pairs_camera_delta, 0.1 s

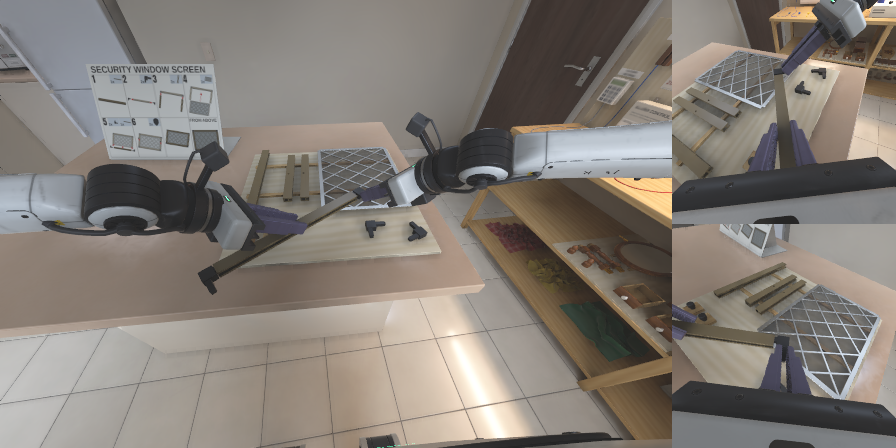R 78 -71 531, -47 7 88, 77 -46 45, 9. L -84 -1 459, 59 11 80, 64 54 -54, 23. Base. Head -5 45. Camera 1315, 0 -71 -71

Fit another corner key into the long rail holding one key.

R: position x=-5 y=+3 z=-3 rotation rx=-0.4 ry=-0.6 rz=-0.2 grip=+11 | L: position x=+0 y=+0 z=+0 rotation rx=-0.1 ry=+0.0 rz=+0.1 grip=-23 | base forward=+0 left=+0 turn_left=+0.0 | head pan=+0.2 tilt=+0.0
